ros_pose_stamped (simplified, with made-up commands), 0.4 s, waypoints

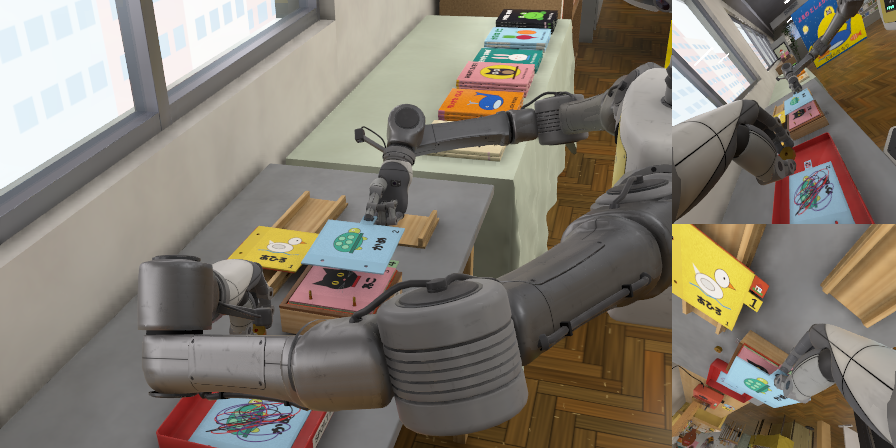R 558 -187 115, 1 100 0, -3 0 -100, 0, tips 18 44 132, 18 57 132, 7 49 68, -11 47 60. L 554 315 213, 0 -31 -95, -17 94 -30, 16, tips 16 -32 134, 26 -65 135, 7 -65 134, -11 -47 60. Base. Camera 139 1069 816, 32 -82 -47, -94 -34 -5
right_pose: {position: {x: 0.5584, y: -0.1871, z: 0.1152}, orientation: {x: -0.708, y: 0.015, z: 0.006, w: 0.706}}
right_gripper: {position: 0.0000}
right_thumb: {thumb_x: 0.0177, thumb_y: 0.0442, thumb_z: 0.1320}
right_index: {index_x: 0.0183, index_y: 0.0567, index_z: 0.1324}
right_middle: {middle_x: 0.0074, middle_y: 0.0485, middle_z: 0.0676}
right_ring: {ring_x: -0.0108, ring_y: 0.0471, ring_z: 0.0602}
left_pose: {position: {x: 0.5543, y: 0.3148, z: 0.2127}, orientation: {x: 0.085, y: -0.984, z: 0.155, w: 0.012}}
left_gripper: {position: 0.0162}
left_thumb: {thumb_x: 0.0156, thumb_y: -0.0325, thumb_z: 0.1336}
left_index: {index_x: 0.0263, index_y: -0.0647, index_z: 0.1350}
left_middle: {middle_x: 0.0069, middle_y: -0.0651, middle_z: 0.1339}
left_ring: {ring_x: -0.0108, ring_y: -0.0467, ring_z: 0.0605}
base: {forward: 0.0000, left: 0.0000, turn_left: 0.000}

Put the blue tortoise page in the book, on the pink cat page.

right_pose: {position: {x: 0.5628, y: -0.1365, z: 0.0999}, orientation: {x: -0.699, y: 0.019, z: 0.006, w: 0.715}}
right_thumb: {thumb_x: 0.0207, thumb_y: 0.0752, thumb_z: 0.1150}
right_index: {index_x: 0.0234, index_y: 0.0299, index_z: 0.1167}
right_middle: {middle_x: 0.0073, middle_y: 0.0480, middle_z: 0.0684}
right_ring: {ring_x: -0.0107, ring_y: 0.0464, ring_z: 0.0606}
left_pose: {position: {x: 0.5541, y: 0.3151, z: 0.2129}, orientation: {x: 0.085, y: -0.984, z: 0.155, w: 0.012}}
left_gripper: {position: 0.0011}
left_thumb: {thumb_x: 0.0097, thumb_y: -0.0467, thumb_z: 0.1288}
left_index: {index_x: 0.0238, index_y: -0.0580, index_z: 0.1330}
left_middle: {middle_x: 0.0066, middle_y: -0.0592, middle_z: 0.1314}
left_ring: {ring_x: -0.0108, ring_y: -0.0462, ring_z: 0.0604}
